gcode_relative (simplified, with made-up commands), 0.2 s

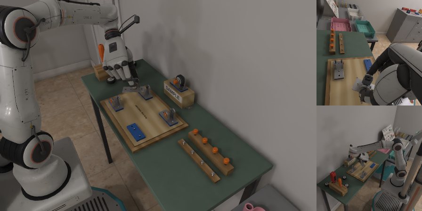R 502 120 162, 28 -20 -94, -56 -83 1, 22, tips 21 35 176, 22 94 178, 10 64 89, -15 61 80, -31 59 72. Base. Camera 185 -621 665, 39 68 -62, 85 -52 -3

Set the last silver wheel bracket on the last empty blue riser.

G91 G1 X-16.8 Y-29.6 Z0.2 A-0.2 B-0.4 C-11.7 S7.2
